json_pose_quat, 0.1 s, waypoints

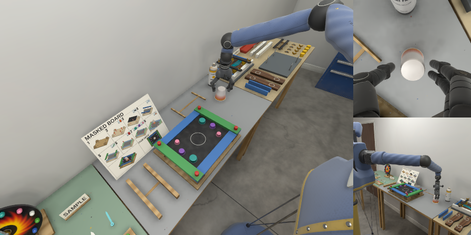R 686 -729 966, -1 1 -100, -80 -60 1, 85, tips 0 -54 176, 15 53 178, -15 53 178. Base. Camera 375 257 1773, 41 -53 -74, -83 -55 -7
{"arm": {"position": [0.686, -0.729, 0.966], "rotation": [0.001, -0.893, 0.450, 0.008], "gripper": 0.085, "thumb": [0.000, -0.054, 0.176], "index": [0.015, 0.053, 0.178], "middle": [-0.015, 0.053, 0.178]}, "base": [0.000, 0.000, 0.000]}

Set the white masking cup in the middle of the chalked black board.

{"arm": {"position": [0.686, -0.730, 0.961], "rotation": [0.002, -0.893, 0.450, 0.005], "thumb": [0.000, -0.055, 0.176], "middle": [-0.015, 0.054, 0.178]}, "base": [0.000, 0.000, 0.001]}
